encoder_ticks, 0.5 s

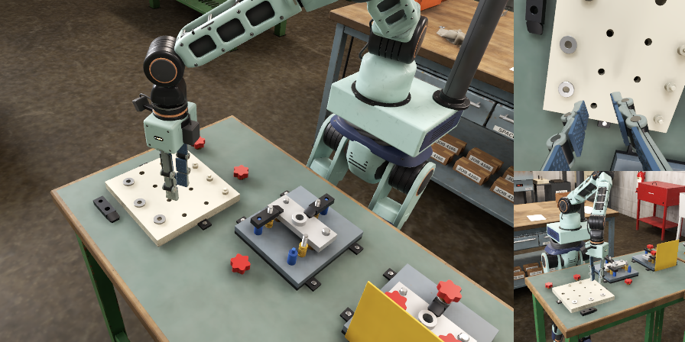R joints -17 52 -45 89 41 58 23, 567 -123 955, -1 0 -100, -89 -45 1, 34. Torso joints 424. Base. Camera 907 434 1543, -55 -53 -65, -73 68 7
1858,2639,1532,3057,2515,2706,2305,34,424,0,0,2048

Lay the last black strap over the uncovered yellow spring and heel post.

2028,2828,1520,2694,2564,2849,2594,34,424,0,0,2048
